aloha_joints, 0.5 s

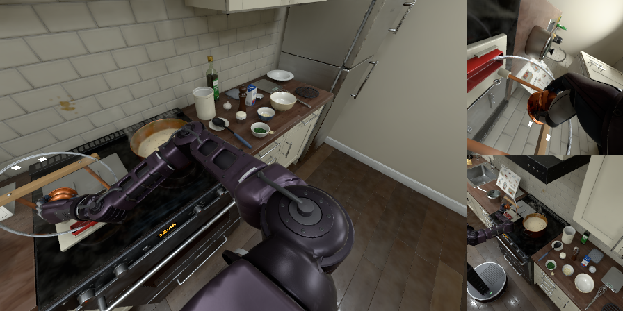R joints 78 20 -106 95 -17 -47 30, 614 74 156, 95 -11 -29, 14 99 9, 25, tips 13 22 103, 18 58 104, 3 61 105, -10 56 102, -23 58 92. Torso joints 775. Base. Camera 100 -64 580, 41 -53 -74, -79 -61 0
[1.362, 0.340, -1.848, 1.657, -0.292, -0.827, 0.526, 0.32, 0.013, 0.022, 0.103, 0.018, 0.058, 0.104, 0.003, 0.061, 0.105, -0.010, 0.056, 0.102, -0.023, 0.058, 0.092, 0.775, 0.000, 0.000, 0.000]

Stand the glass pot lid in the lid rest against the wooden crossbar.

[1.359, 0.340, -1.848, 1.654, -0.299, -0.827, 0.527, 0.67, 0.013, 0.002, 0.104, 0.018, 0.077, 0.105, 0.003, 0.077, 0.105, -0.010, 0.075, 0.102, -0.023, 0.075, 0.091, 0.775, 0.000, 0.000, 0.000]
